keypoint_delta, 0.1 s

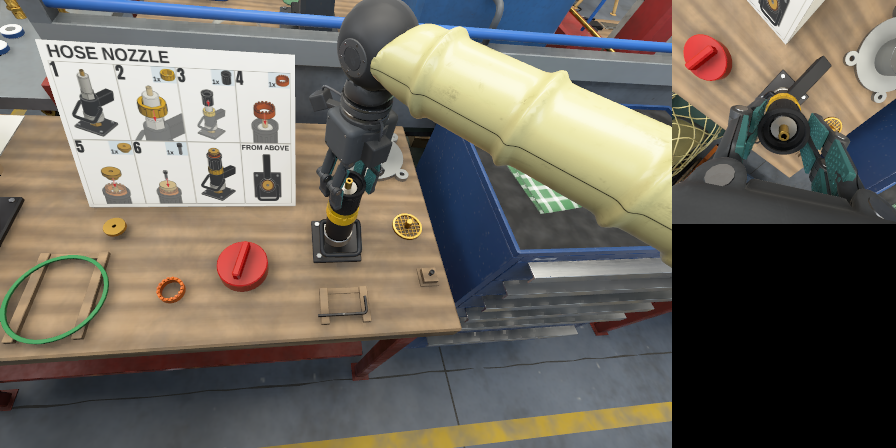R 67 408 342, 1 100 1, 84 -1 55, 55. Camera 599, 10 84 54, 99 -11 0

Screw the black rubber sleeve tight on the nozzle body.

R499500499504500505495501496
